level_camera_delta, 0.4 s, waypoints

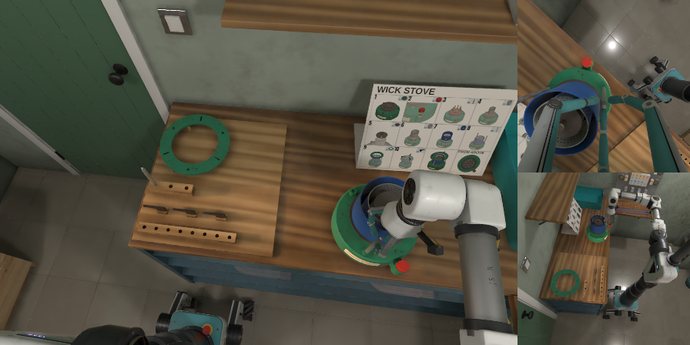R 269 813 215, 0 100 0, -100 0 -8, 20, tips 0 -16 199, 14 8 199, -14 8 199. Base. Camera 1893, -4 89 45, 100 4 0

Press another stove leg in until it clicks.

R500494499500500500498t500502500i498499500m502499500 B500500500
